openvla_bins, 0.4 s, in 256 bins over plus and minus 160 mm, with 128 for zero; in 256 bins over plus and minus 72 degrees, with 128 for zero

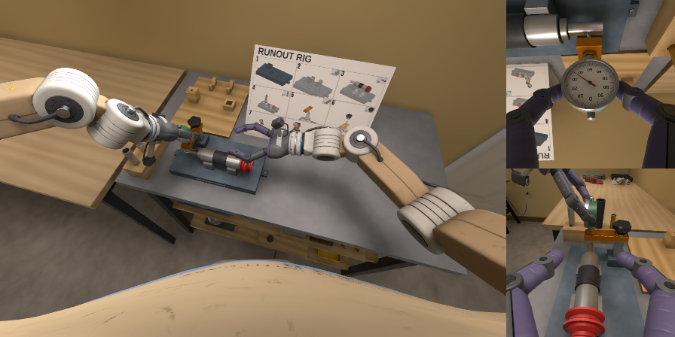R -45 -76 586, -95 -8 29, 22 -84 50, 57, tips 0 -37 146, 0 36 147. L -204 -103 609, 16 -11 98, -96 -23 14, 46, tips 0 32 145, 0 -31 146. Base. Head -1 59. Camera 1462, 0 -51 -86

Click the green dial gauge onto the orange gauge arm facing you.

128 128 128 128 128 128 117 128 128 128 128 128 128 128 128 129 128 128 128 113 128 151 134 128 97 138 128 128 128 128 128
